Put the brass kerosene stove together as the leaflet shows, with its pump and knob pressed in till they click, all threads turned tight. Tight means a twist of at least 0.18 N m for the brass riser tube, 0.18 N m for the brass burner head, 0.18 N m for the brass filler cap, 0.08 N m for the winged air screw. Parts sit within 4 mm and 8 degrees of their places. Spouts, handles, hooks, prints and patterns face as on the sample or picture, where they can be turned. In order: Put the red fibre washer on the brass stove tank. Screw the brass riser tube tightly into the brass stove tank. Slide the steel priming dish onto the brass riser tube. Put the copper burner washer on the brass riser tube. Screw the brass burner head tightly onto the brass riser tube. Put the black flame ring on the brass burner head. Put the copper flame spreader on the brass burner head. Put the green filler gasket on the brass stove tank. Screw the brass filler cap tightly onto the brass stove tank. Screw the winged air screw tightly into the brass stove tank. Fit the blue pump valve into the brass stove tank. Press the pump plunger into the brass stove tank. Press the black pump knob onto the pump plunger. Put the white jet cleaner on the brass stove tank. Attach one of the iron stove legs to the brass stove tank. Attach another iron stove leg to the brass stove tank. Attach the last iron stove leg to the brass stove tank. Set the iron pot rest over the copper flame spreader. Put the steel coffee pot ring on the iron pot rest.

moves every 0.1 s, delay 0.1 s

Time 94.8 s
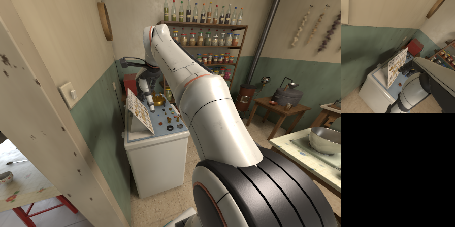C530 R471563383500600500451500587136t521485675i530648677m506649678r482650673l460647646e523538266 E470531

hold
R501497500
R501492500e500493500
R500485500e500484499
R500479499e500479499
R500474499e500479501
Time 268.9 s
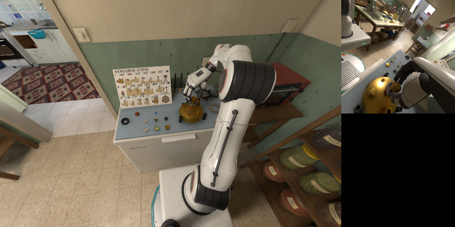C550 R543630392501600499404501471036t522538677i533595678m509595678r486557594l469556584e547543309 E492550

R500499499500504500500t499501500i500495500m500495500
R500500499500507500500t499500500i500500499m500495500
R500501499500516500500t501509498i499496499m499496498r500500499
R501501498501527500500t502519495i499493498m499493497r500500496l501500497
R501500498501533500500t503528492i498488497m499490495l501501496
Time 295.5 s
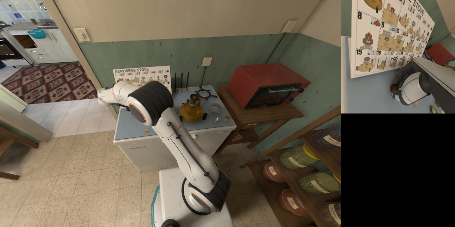C550 R437667395500600500567500574013t521548677i533582678m509582678r486558593l470556584e489556306 E492550

Rt500505500i500495500m500495500
Rt500503500i500495500m500494500
Rt500500499i500494500m500499500
Rt500506498i500499499m500498498
Rt500511497i499499499m499497498r500500497l500500497
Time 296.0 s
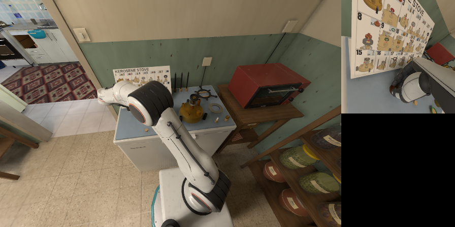C549 R437667395500600500567500574005t522550677i534575678m509578679r486558593l470556584e489556306 E492550

Rt501514496i499499498m499496498r500500496l501500496
Rt500512497i499497499r500500496
Rt500510497m500495498r500500496l501501496
Rr500500496
Ri499496498r500500496l501501497
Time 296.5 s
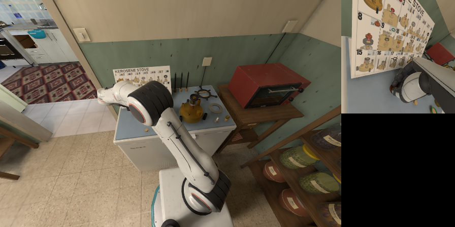C549 R437667395500600500567500574002t522554677i533576678m509578678r486557588l470556579e489556306 E492550

Rr499501496l500501497
R502498499
R505491499i499497499r499501496l500501497
R510483499
R522477499r500501497l500501497
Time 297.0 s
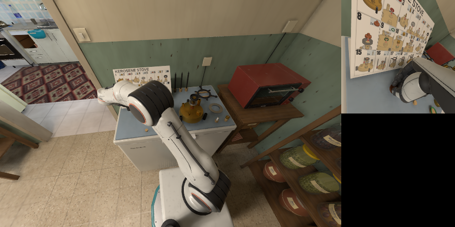C550 R438665394500600500567500574002t522554677i533576677m509578678r486558583l469558575e491554305 E492550

R535477499
R543475499t499509497m500494497r500502498l500501498
R547474499499501500500
R548473498
R549473498
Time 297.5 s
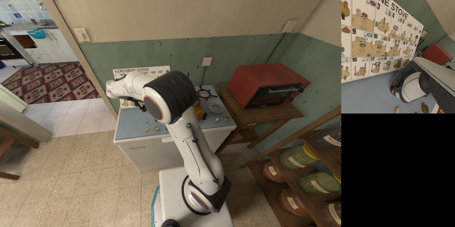C550 R458652394499600500567501574002t522554676i533576677m509578678r486560580l469559572e507542297 E492550

R548473499
R548474499
R549474499
R548474499
R548473498
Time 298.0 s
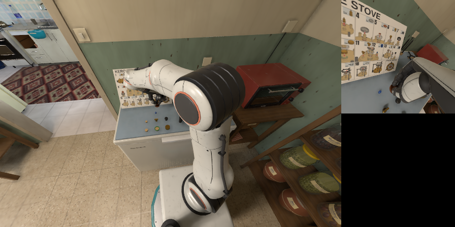C549 R483638394499600500567501574002t522554676i533576677m509578678r486560580l469559572e522534286 E492550

R548473498
R549474499
R548474499
R548474499500501499500
R547474499
